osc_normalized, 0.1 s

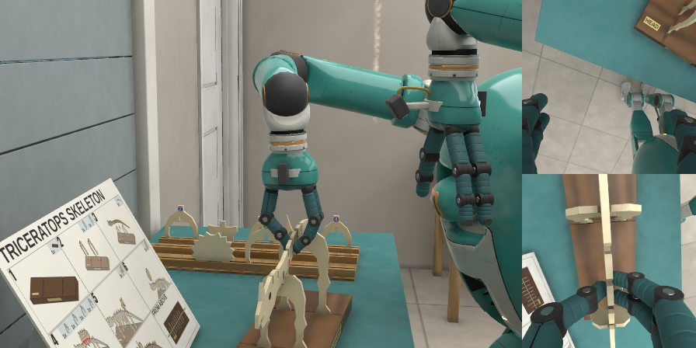R 447 37 176, -5 3 -100, -89 44 6, 0, tips 0 -9 144, 12 8 146, -12 9 146. L 312 297 299, -1 -1 -100, 0 -100 1, 126, tips 0 75 145, 12 -74 147, -12 -74 147. Base. Camera 689 1082 485, -18 -97 -18, -98 18 0

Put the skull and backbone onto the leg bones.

[-0.005, 0.002, -0.033, 0.000, 0.000, 0.000, 1.00, 0.000, 0.000, 0.000, 0.000, 0.000, 0.000, 0.000, 0.000, 0.000, 0.000, 0.000, 0.000, 0.000, 0.000, 0.000, -1.00, 0.000, 0.000, 0.000, 0.000, 0.000, 0.000, 0.000, 0.000, 0.000, 0.000, 0.000, 0.000]
